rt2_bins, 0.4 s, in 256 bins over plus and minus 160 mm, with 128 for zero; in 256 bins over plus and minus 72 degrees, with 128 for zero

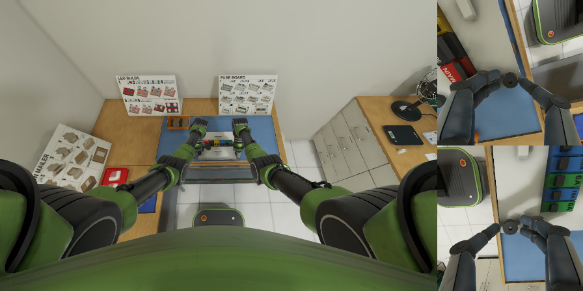R 522 -118 92, 2 1 -100, 100 7 2, 32, tips 0 -25 145, 12 24 147, -12 24 146. L 521 127 92, 1 1 -100, -91 40 -1, 31, tips 0 25 145, 12 -24 146, -12 -24 146. Base. Head 0 63. Camera 99 0 1027, 45 0 -89, 0 -100 0

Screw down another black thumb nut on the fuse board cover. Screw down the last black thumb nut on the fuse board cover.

0 128 128 129 128 129 211 191 128 128 128 128 128 128 128 128 128 127 127 128 129 128 211 191 128 128 128 128 128 128 128 128 128 128 128 128 128 128
